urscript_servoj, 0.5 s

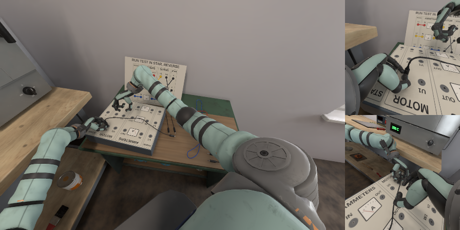R joints 61 23 -11 60 111 -112 11, 580 -106 173, -40 25 -88, 53 85 0, 12, tips 14 22 90, 14 57 92, 5 37 63. L joints 48 14 -22 67 77 -56 36, 610 -12 92, -16 -74 -65, -98 21 1, 1, tips 16 -29 90, 15 -47 91, 6 -38 53. Torso joints 217. Base. Head -36 41. Camera 143 -48 612, 50 -44 -75, -57 -81 9
servoj([1.0627, 0.4081, -0.1938, 1.0546, 1.9359, -1.9536, 0.1938]) # right
rq_move(217) # right
set_thumb([0.014, 0.022, 0.090]) # right
set_index([0.014, 0.057, 0.092]) # right
set_middle([0.005, 0.037, 0.063]) # right
servoj([0.8349, 0.2461, -0.3791, 1.1662, 1.3406, -0.9766, 0.6273]) # left
rq_move(250) # left
set_thumb([0.016, -0.029, 0.090]) # left
set_index([0.015, -0.047, 0.091]) # left
set_middle([0.006, -0.038, 0.053]) # left
set_torso([0.217])
set_base([0.000, 0.000, 0.0000])
set_head([-0.6203, 0.7184])

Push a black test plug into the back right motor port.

servoj([1.0633, 0.4094, -0.1936, 1.0568, 1.9377, -1.9549, 0.1961]) # right
set_middle([0.005, 0.036, 0.062]) # right
servoj([0.8322, 0.2411, -0.3825, 1.1569, 1.3369, -0.9720, 0.6198]) # left
rq_move(255) # left
set_thumb([0.017, -0.047, 0.079]) # left
set_index([0.020, -0.029, 0.080]) # left
set_head([-0.6190, 0.7180])
